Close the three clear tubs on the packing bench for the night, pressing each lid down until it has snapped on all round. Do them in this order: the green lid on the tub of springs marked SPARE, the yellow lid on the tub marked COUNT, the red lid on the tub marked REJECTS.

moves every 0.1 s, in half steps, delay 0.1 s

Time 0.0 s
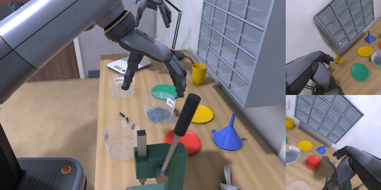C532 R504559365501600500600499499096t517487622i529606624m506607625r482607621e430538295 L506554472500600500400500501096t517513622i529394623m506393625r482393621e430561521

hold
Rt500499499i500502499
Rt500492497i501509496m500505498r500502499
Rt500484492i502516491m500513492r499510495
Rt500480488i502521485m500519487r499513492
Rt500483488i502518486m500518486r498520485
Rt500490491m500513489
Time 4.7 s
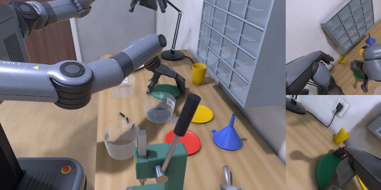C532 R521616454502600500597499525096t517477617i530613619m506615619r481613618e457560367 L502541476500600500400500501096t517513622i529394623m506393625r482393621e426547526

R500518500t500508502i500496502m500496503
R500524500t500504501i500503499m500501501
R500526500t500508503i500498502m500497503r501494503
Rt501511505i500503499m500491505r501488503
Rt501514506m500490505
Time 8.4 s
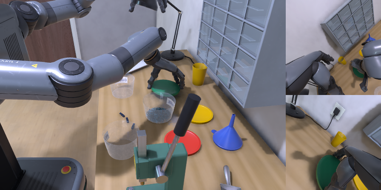C532 R521610454502600501597498524096t517481619i529606623m506610624r482604621e458558366 L502541476500600500400500501096t517513622i529394623m506393625r482393621e425547526

R499518499t500499500i500501500m500500499r500501500
R499510499t500498499m500501499r500502500
R499508499t500498499i500503499m500502499r500503500
R500508500t500498499i501505498m500503499r500504500
R500506500t500495498i501509495m500507496r499507497
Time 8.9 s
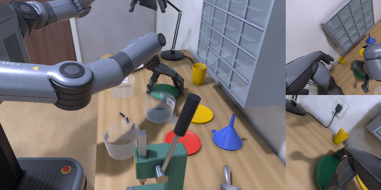C532 R521615454502600501597498524096t517478617i529607623m506611623r482605621e458560366 L502541476500600500400500501096t517513622i529394623m506393625r482393621e425547526

R500504500t500497498i501511493r499510495
Rt500502500i500498501m500495502r500496500
Rt500510504i499489504m500487505r501490502
Rt500511506
R499502499t500510505i499493502m500487502r501493501
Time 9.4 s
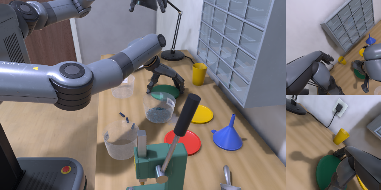C532 R521615454502600501597498525096t517479618i529606623m506611623r482604620e458560366 L502541476500600500400500501096t517513622i529394623m506393625r482393621e425547526

R499504499500500500500t500501500i500501500m500501499r500500501
Rt500504500i500499500m500502499
Rt500505501
R501504499t500508502i500496501m500498501
Rt500506502i500495502m500496502
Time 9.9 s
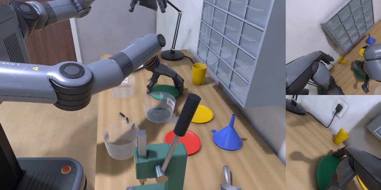C532 R521615454502600501597498525096t517480618i529606623m506611622r482604621e458560366 L502541476500600500400500501096t517513622i529394623m506393625r482393621e425547526

hold
Rt500504501i499493502
hold
hold
R500512500
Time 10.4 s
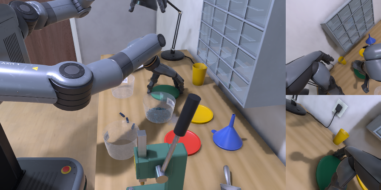C532 R521615454502600501597497525096t517481618i529605623m506610623r482605621e458560366 L502541476500600500400500501096t517513622i529394623m506393625r482393621e425547526

R500520500499500501500
R499526499497500503500
R499532499
Rt500505502i500495502
R501530499
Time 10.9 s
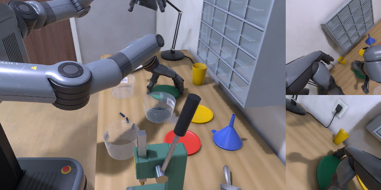C532 R521616454505600501597495524096t517480618i529606623m506611622r482605621e457560367 L501541475500600500400500501096t517513622i529394623m506393625r482393621e425547526

hold
hold
R500522497498500506500 L507504501
R500514497499500504500
R501506499500498503500
R501496499501498501500
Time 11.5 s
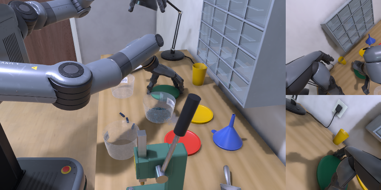C532 R521616454505600500597495524096t517481618i529606623m506611623r482605621e458560366 L502541476500600500400500501096t517513622i529394623m506393625r482393621e426547526

R501484499 L501500501
R501472499
R499464499
R499462499t500505502i500496501m500496501
R500472500i500497501e501494499
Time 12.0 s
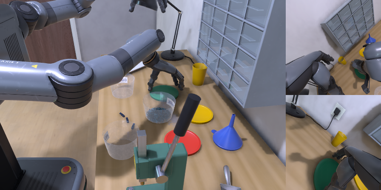C532 R521611454504600501597495525096t517484620i529602625m506607624r482604621e458558365 L502541476500600500400499501096t517513622i529394623m506393625r482393621e425547526

R500482500t500501501i500499499m500495500r500496500
Rt500504502i500500499
Rt500506502m500496499
Rt500500501i500503499m500501500
R500500500t500502501i500501500m500499501
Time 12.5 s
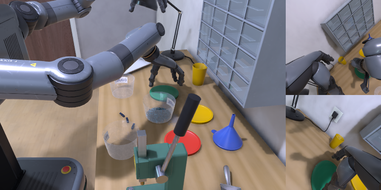C532 R521606454504600501597496525092t517490622i528596626m506601624r483600621e459557364 L502541476500600500400500501096t517513622i529394623m506393625r482393621e426547526

Rt500499500i501507498m500502500r500503500
R497502497t500496499i501512496m500507499r499508499
R495508493t500489495i502515494m500513496r499514496
R495514493t500484493i502517492m500516493r499512495
R495516493t500485493i502517490m500513492r499513492
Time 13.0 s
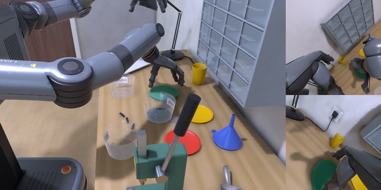C532 R520606453504600501597496525096t517488622i529602625m506606624r482605621e459557363 L502541476500600500400500501096t517513622i529394623m506393625r482393621e426547526

R495520493m500508494r499509494
R498522496t500496498
R499522499
R499520499t500502501i500497502m500498502r500497502
R500516500t500505501m500496503r500496503
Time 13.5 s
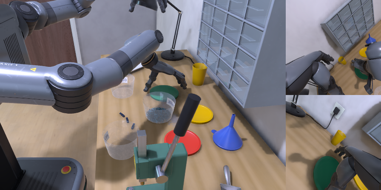C532 R520612452504600501597496525096t517472615i531620615m506621615r481621612e458559362 L502541476500600500400500501096t517513622i529394623m506393625r482393621e426547526

R500514500t500501501i500499501m500501500
R500510500t500505502i500497501m500499500
R500506500t499500500i500499500
Rt500503500i500497501m500497501
Rt500506503i500497502m500497502
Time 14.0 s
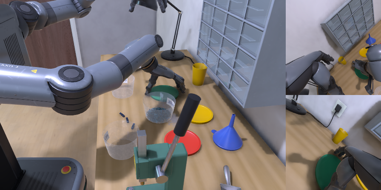C532 R520616452504600501597496525096t517478617i530616617m506619617r481617615e458561363 L502541476500600500400500501096t517513622i529394623m506393625r482393621e425547526

Rt500508503i500496502m500497501
Rt500498499i500501500m500500501
Rt500497498m500501499
Rt500501500i500501500m500500501
R500502500500502503500t500497499i500501500m500500501
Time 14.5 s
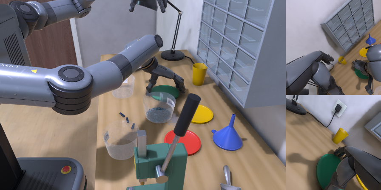C532 R519616452504600501597496525096t517480618i530615618m506617618r481617615e458561363 L502541476500600500400500501096t517513622i529394623m506393625r482393621e425547526

R500504500499500507500t500499499i500499501m500499501r500498502
Rt500504502i499494504m500494504r501492505
R501502501499500501500t500509504i499488506m500488505r501487505
R500502500t500509505i499487506m500488505r501486504
Rt500498500i500498501m500486504r501490502
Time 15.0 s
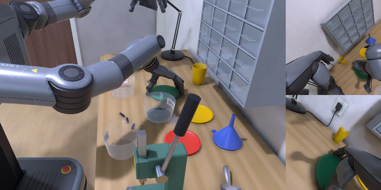C532 R520616452501600500597498525096t517482619i530611621m506615621r482610619e458561364 L502541476500600500400500501096t517513622i529394623m506393625r482393621e426547526

R499510499t500496498i500498501m500500499r500500501
R499516499t501499499m500501499
Rt500507502i500495502m500496502r499500500
R499514499499500504500t500509503i499493502m500494503r500499500
Rr500499500
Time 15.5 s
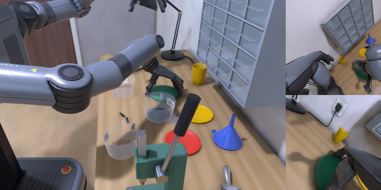C532 R520616452503600501597497524096t517478618i529609623m506612621r482605621e458561364 L502541476500600500400500501096t517513622i529394623m506393625r482393621e426547526

Rm500495502r500498500
hold
R500514497500500503500r500498501
R499514499501500499500
R499516499501500499500
